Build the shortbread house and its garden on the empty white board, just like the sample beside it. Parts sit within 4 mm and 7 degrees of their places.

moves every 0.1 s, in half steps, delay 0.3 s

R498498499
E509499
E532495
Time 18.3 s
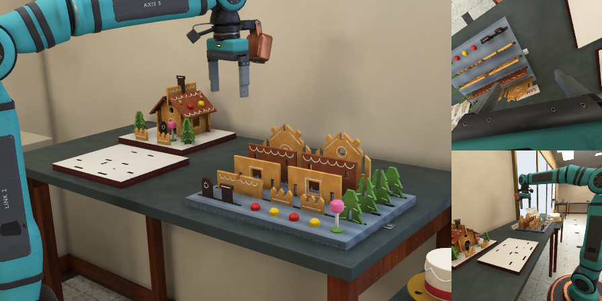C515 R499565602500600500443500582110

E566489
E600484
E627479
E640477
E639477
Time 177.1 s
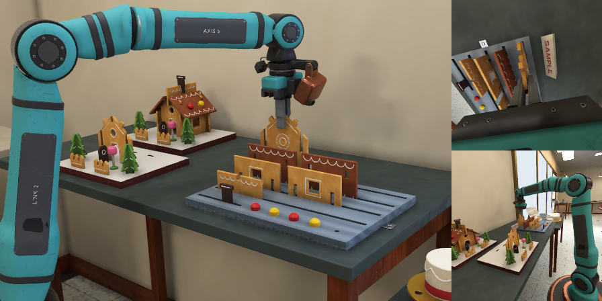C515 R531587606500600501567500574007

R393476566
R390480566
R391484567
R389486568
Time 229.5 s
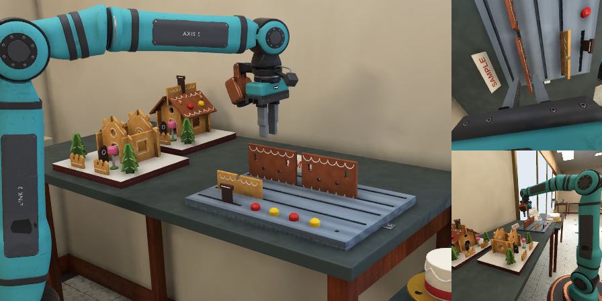C515 R522591594499600500433499425026

R497500500
hold
hold
hold
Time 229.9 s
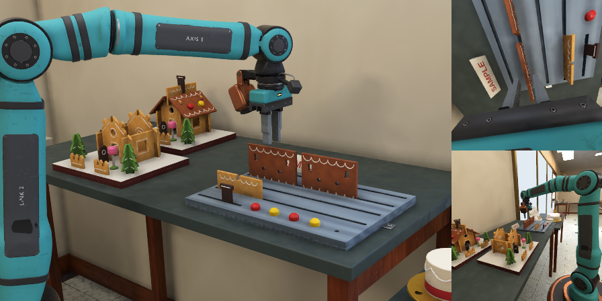C515 R524594593499600500433499426026

hold
hold
hold
R496498501
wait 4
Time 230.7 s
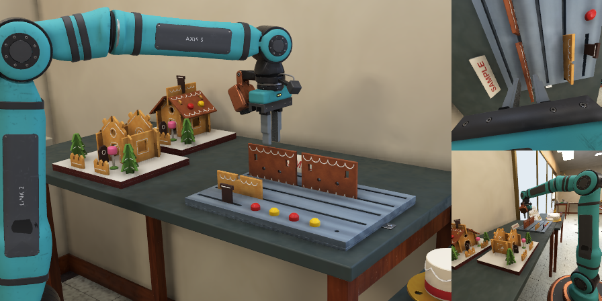C515 R523594593499600500433499426026

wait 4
R500506500501498499500
R500514500
R500524500
R500526500
R500524500
R497518500
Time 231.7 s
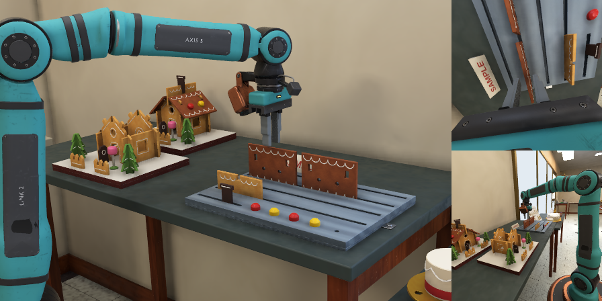C515 R523596594500600500434500425026

R497510500
hold
hold
R499498498500500500482
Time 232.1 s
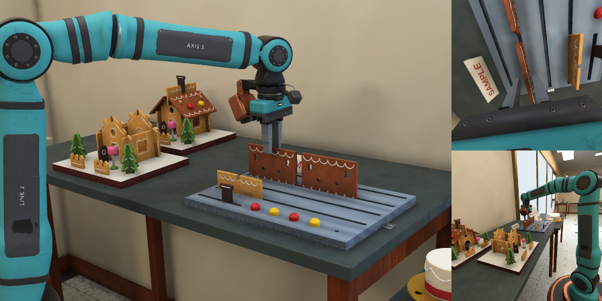C515 R524601594500600500434500425026

hold
hold
hold
hold
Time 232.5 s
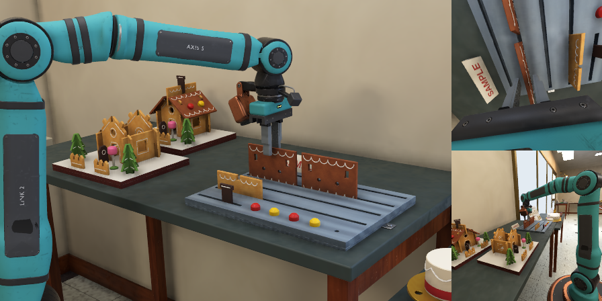C515 R524601594500600500434500425025

hold
R498484501
R498470501
R497456500
R497448500
R497434500
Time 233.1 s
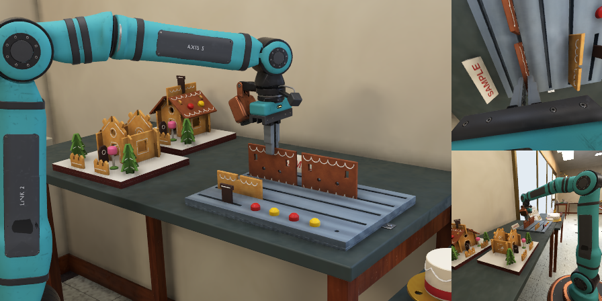C515 R524601593500600500434500425007

R498422501
R497412500
R491410502
R475408514501506502500
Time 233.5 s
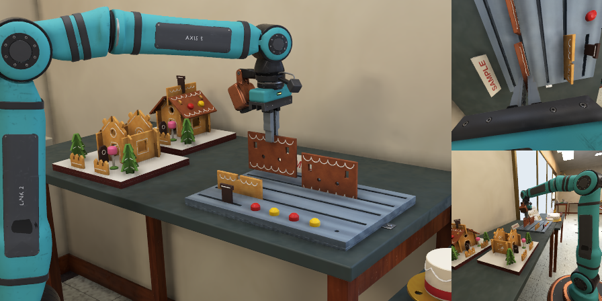C515 R524592594500600500434500425007

R456410528504512505500
R432416544507520507500
R418424555509526513500
R405436563510534516500
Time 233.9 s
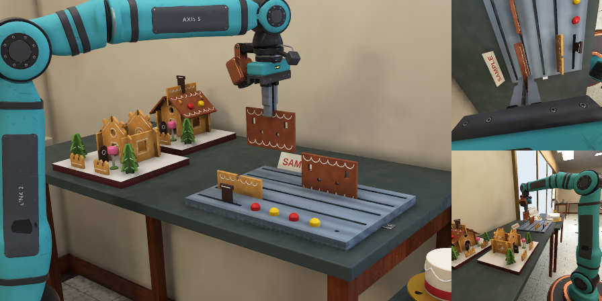C515 R522576594500600500433500426007

R404448566511536518500
R403460563509538520500
R408466561511538523500
R411474559509538523500
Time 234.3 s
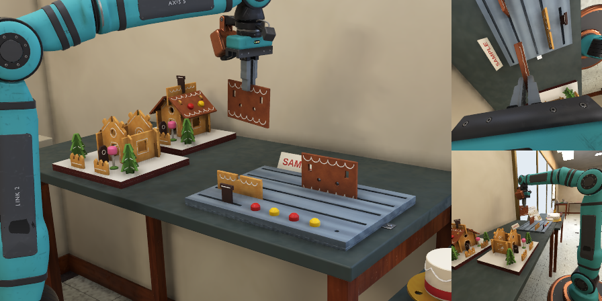C515 R509562604493600506422499437007

R413478558509538524500
R414484557508536524500
R416488555506536525500
R419492555505536526500
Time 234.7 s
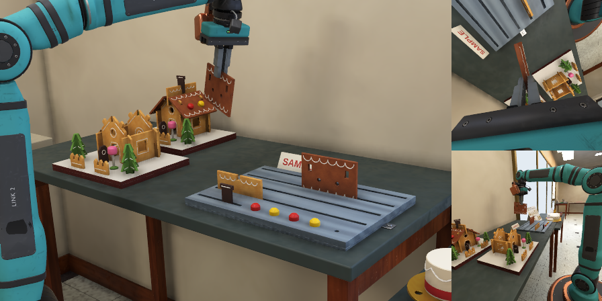C515 R490555617482597515409490460007

R417492553504536527500
R417496554503536528500
R419500554502536527500
R420502554501534529500
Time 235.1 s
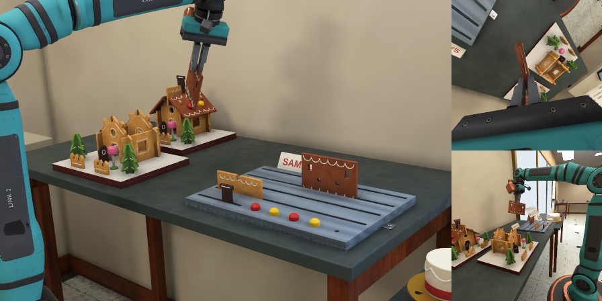C515 R477553626473594523405478478007

R420506554501534528500
R419508553500534530500
R416514554500534530500
R415516554498532532500
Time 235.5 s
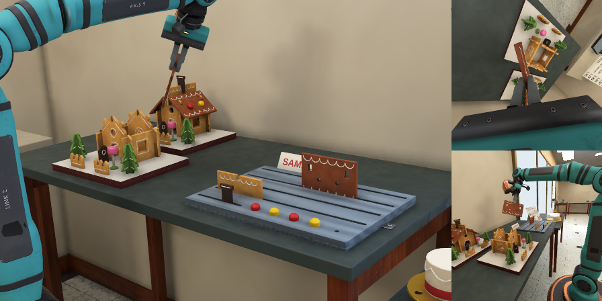C515 R462553636464588531407462499007

R412522556497530532500
R411528560497530533500
R407536561498530533500
R405546560495528533500
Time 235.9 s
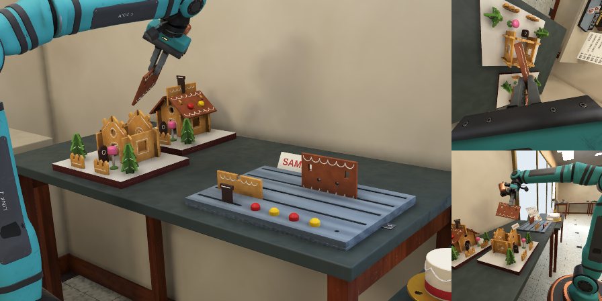C515 R445556647454580539420444520007

R407556559495526532500
R416568551496522529500
R432576541497516523500
R455576523497510514500
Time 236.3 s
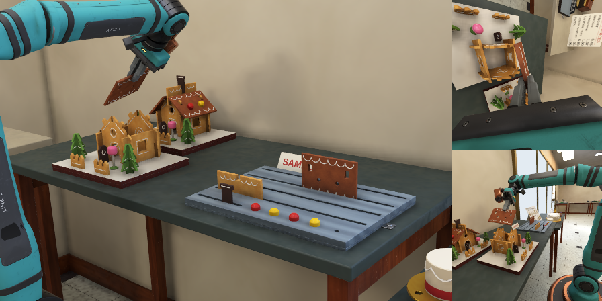C515 R431562657447572545435431533007

R480570507
R498554494
R508536488
R508518491
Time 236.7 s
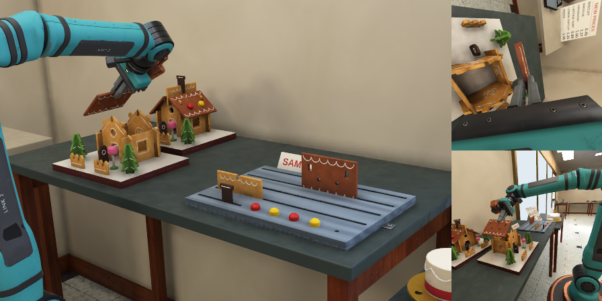C515 R417575665442565549450424541007

hold
R500500497
hold
hold
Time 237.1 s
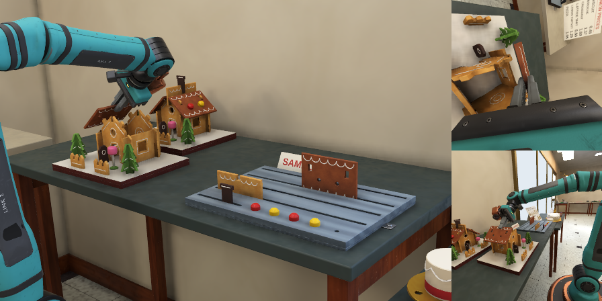C515 R418583664442565550451424542007

hold
hold
R500498497
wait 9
R502500496
R503504495
R505506493
R505506493503500500500
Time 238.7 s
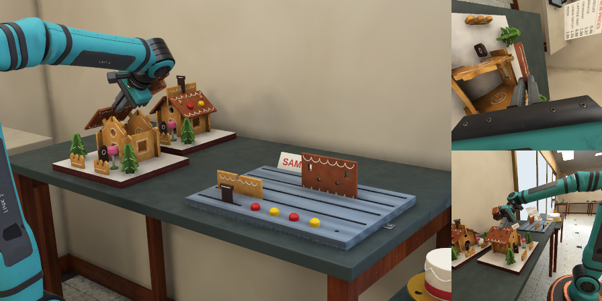C515 R418583664442565550451424542007

R505506493
R505506493
R505506493
R505506493
